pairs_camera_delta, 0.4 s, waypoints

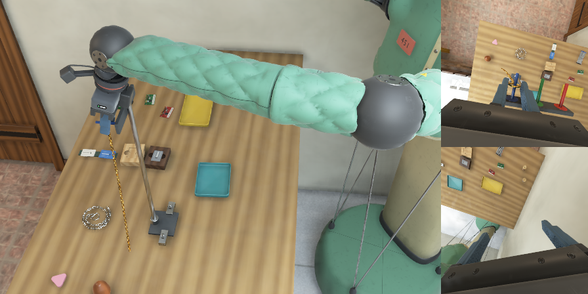R -30 -753 1468, 4 68 73, -45 -64 62, 110. L -248 -51 1094, -22 64 74, 14 -73 67, 26. Camera 2062, -3 -68 -73

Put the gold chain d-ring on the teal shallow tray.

R: position x=+0 y=+0 z=-1 rotation rx=+0.0 ry=-0.1 rz=+0.1 | L: position x=-8 y=-3 z=-3 rotation rx=+0.1 ry=+0.1 rz=-0.1 grip=-1
